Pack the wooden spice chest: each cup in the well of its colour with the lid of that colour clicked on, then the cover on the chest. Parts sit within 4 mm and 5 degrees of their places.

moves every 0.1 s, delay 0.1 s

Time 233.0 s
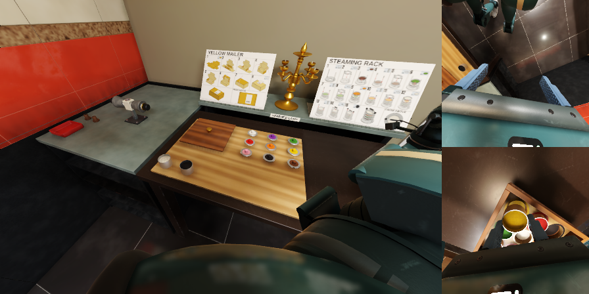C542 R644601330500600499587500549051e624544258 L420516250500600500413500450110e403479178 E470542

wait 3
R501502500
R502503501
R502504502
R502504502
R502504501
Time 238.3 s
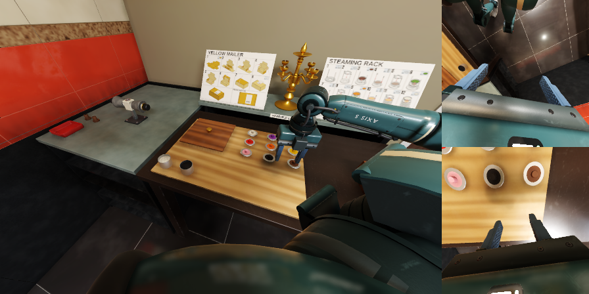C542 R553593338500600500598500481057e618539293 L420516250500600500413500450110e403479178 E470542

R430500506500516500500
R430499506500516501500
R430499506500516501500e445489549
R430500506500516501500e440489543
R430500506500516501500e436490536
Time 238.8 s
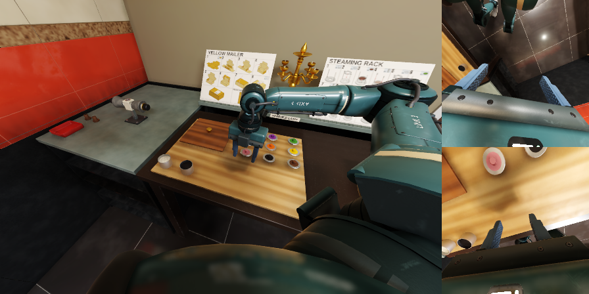C542 R517593341501600499589499454057e593533324 L420516250500600500413500450110e403479178 E470542

R430500505500515501500
R430499506500515501500
R431502506500515501500
R435506506500515501500
R446515505501512500500
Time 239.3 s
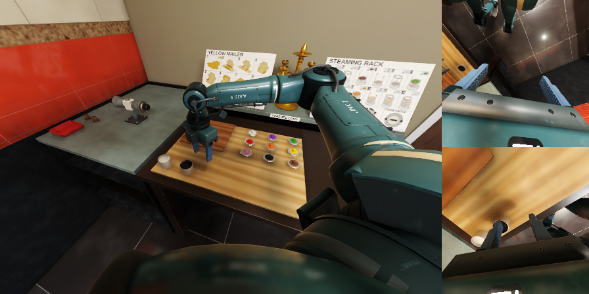C542 R480594343500600499573499432057e558530338 L420516250500600500413500450110e404479178 E470542

R460521504501509500500
R478523503500505501500
R491520502500503501500
R498512501
R500504501
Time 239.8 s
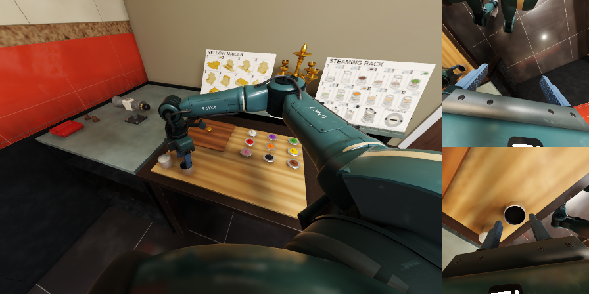C542 R465603344500600499564499423057e539535339 L420516250500600500413500450110e403479178 E470542

hold
hold
hold
R500504500500500500509
R500509500
R500513500
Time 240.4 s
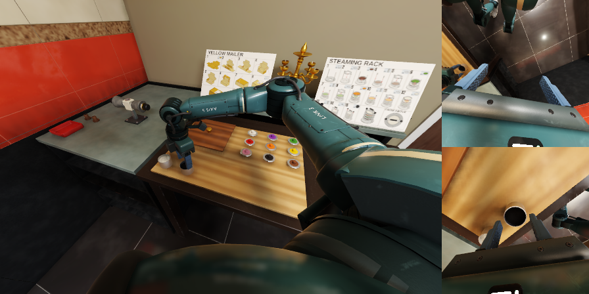C542 R465605344500600499564500423063e539536339 L420516250500600500413500450110e404479178 E470542

R500514500
R500512500
R500507500
hold
hold
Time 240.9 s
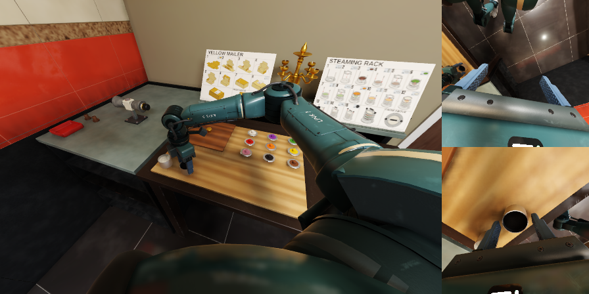C542 R465610344500600499564499423066e539539339 L420516250500600500413500450110e404479178 E470542

hold
R500500500500500500475
hold
hold
hold
hold
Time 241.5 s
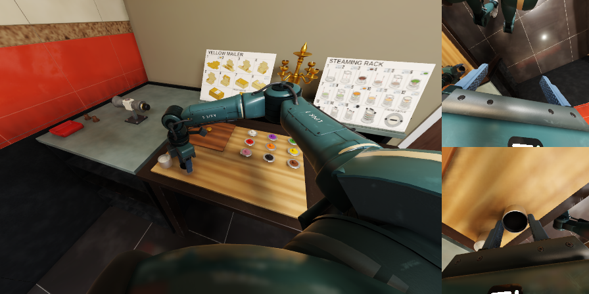C542 R465610344500600499564500423051e539539339 L420516250500600500413500450110e404479178 E470542

hold
R500496500
R500488500
R503476499e505484500
R508464499
R519460498
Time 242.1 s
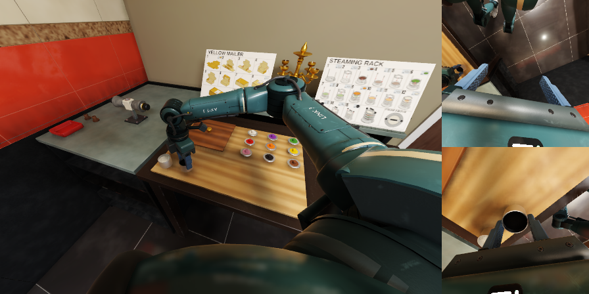C542 R466603344500600500564500423051e540536339 L420516250500600500413500450110e404479178 E470542

R531462496
R545471495500501500500
R557481494500502500500
R565491494
R567497493499502499500
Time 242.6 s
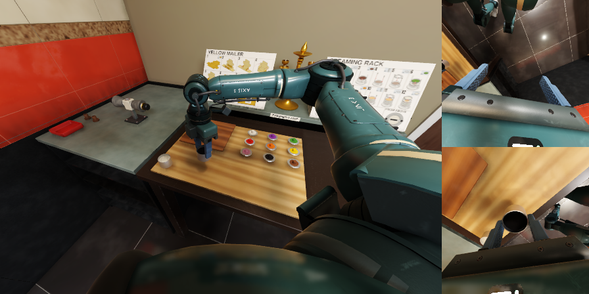C542 R488588342499600500563501422051e560527338 L420516250500600500413500450110e404479178 E470542

R568500493
R568501493500502499500
R568501492
R568501492500502499500
R568501493
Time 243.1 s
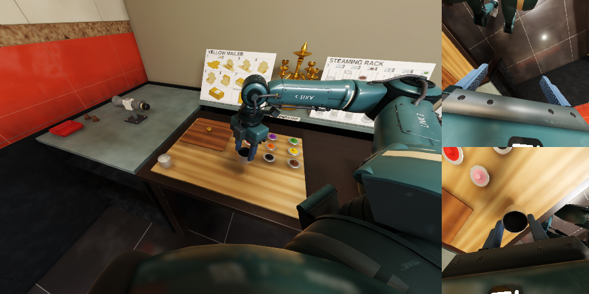C542 R523587338500600500560500420051e594531324 L420516250500600500413500450110e404479178 E470542

R568501493500501500500
R568501493500502500500
R569501492499502499500
R569500492499502499500e524516440
R568500492e518516441
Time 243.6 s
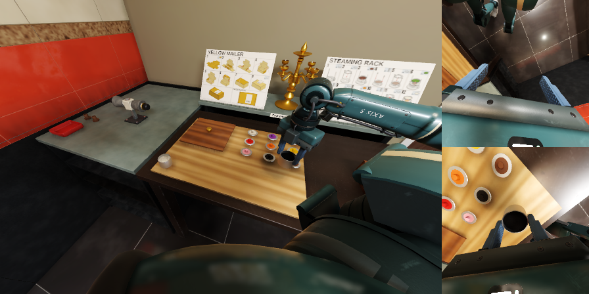C542 R559587334499600499558500418051e618539294 L420516250500600500413500450110e404479178 E470542

R568501493500502499500e513515443
R569501493e508507448
R568500492500502499500e504499455
R568500492e502493461
R568500493500502499500e501486466
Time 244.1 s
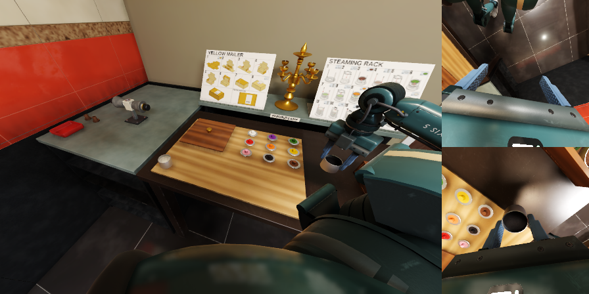C542 R594588331500600499555500417051e624545265 L420517250500600500413500450110e403479178 E470542

R568500493e499489476
R568499493500502499500e499494482 Le500499500
R567500493e499499488
R567500493500502500500
R567500493
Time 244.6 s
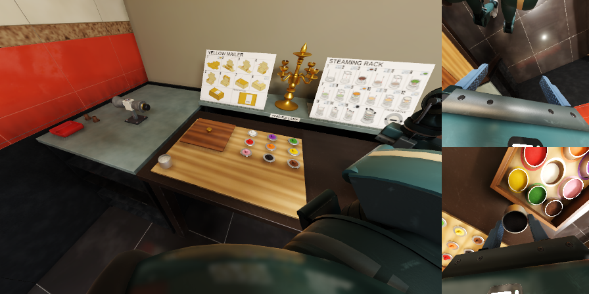C542 R630588327500600499553500415051e624541253 L420517250500600500413500450110e403479178 E470542

R567500493500502499500
R566500493e502497516
R563502494500501499500e501500521
R557506495500502499500
R545514496
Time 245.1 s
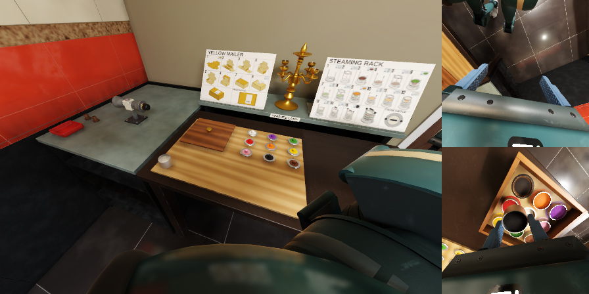C542 R664588323499600499550500414051e625539258 L420516250500600500413500450110e403479178 E470542

R530524498
R516527500
R506524502
R501516501
hold
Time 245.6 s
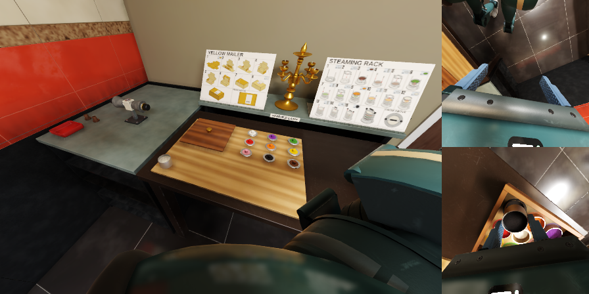C542 R675600322500600499549499413051e624541267 L420516250500600500413500450110e403479178 E470542

hold
R500500501
hold
hold
hold
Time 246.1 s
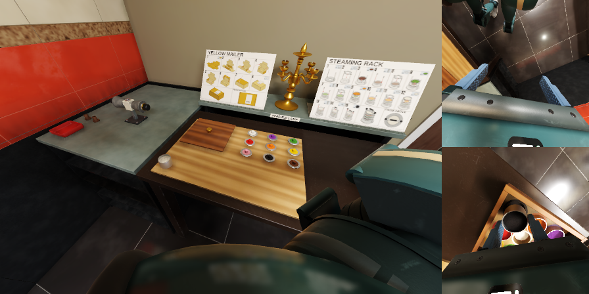C542 R675601322500600499549499413051e624542267 L420517250500600500413500450110e403479178 E470542

hold
R500502500
R500504500
R500506500
R500506500
R500506500
R500505500
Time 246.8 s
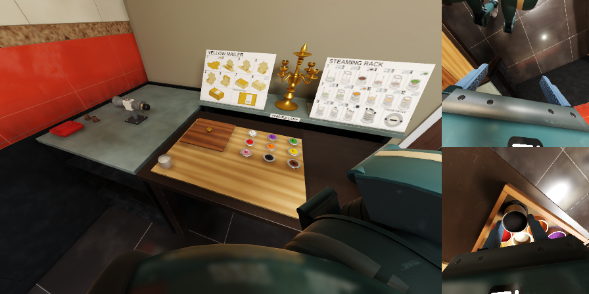C542 R675603322500600499549499413051e624543267 L420517250500600500413500450110e403479178 E470542

R500505500
R500506500
R500506500
R500505500
R500505500
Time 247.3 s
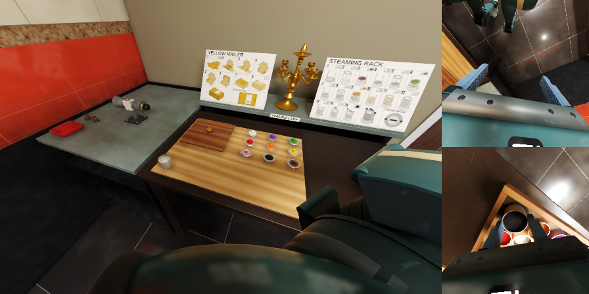C542 R675606322500600499549499413051e624544268 L420516250500600500413500450110e403479178 E470542

R500506500
R500506500e499506500
R500505500
R500505500
hold
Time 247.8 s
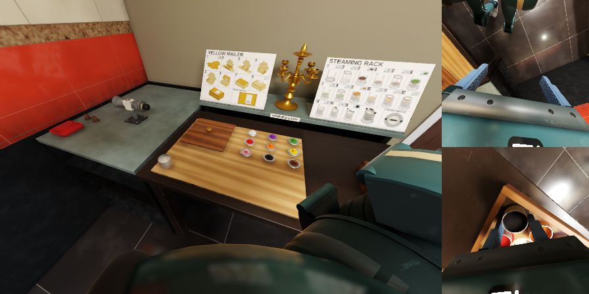C542 R675609322500600499549499413051e624546268 L420516250500600500413500450110e403479178 E470542

hold
R500500500500500500510
R500500500500500500506
hold
hold
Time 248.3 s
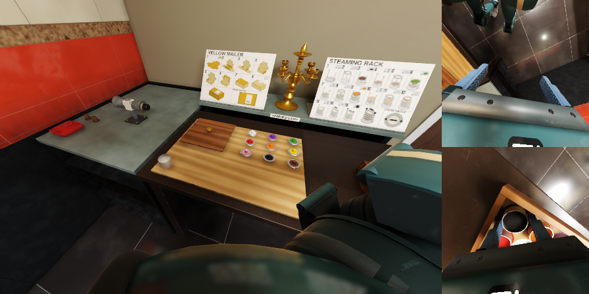C542 R675610322500600499549499413057e624546268 L420516250500600500413500450110e404479178 E470542

hold
R500494500
R500485500
R499475500
R496467500500499500500
R486468502500495500500
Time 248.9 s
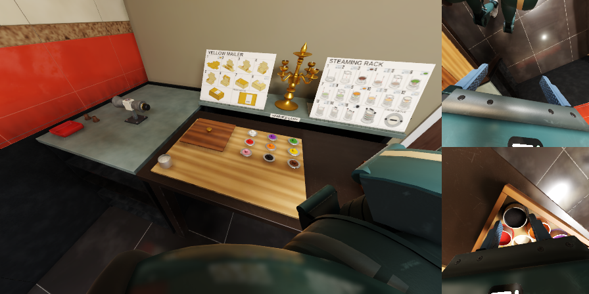C542 R675604322500600499549499413057e624543268 L420516250500600500413500450110e403479178 E470542

R472475504500489500500e501495481
R456486507500483500500e500501476
R442494509500478501500e499503476
R434498510500475501500e499501481
R432500510500474501500e499501487
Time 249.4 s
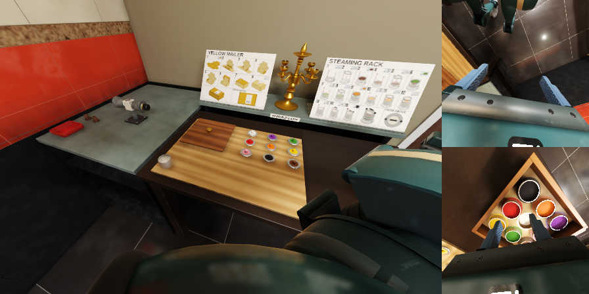C542 R658593325501600500568499427057e624541257 L420516250500600500413500450110e403479178 E470542

R432500510500474501500e499502492
R431501510500475501500e500501501
R431501511500474501500e501500506
R430501511500474501500e501501514
R431500511500474501500e501502521
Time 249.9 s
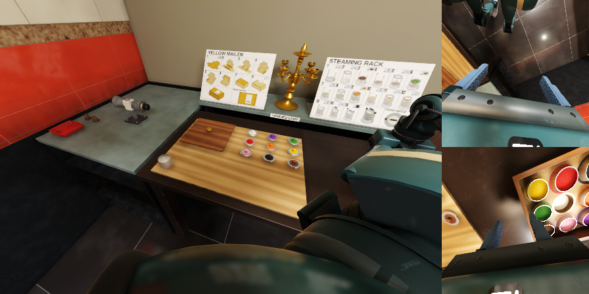C542 R622592330501600500594499466057e624540255 L420516250500600500413500450110e404479179 E470542

R431500511500474501500e501500527
R430501511500474500500e500499535
R431500511500474500500e497495544
R431500510500474501500e493496549
R431501510499475501500
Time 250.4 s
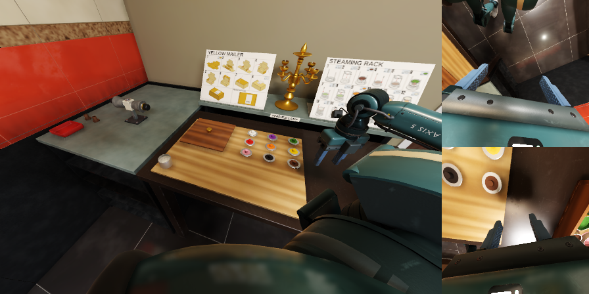C542 R585593335501600500599499513057e624540271 L420516250500600500413500450110e404479178 E470542

R431500511500475501500
R431500510500474501500
R431499510500474501500
R431500510500475501500
R431500510500475500500
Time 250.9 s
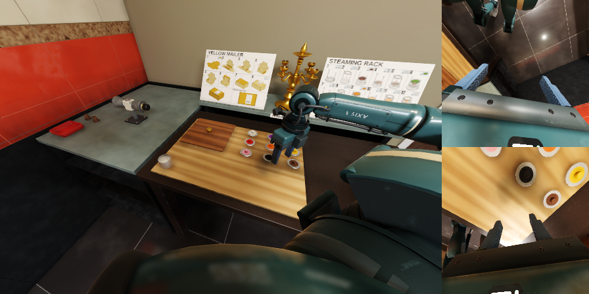C542 R549593340500600499582500557057e614537302 L420516250500600500413500450110e403479178 E470542

R431500510500474500500e449493553
R431499510500474501500
R431499510501475501500
R431500509501474501500
R431500510500474501500
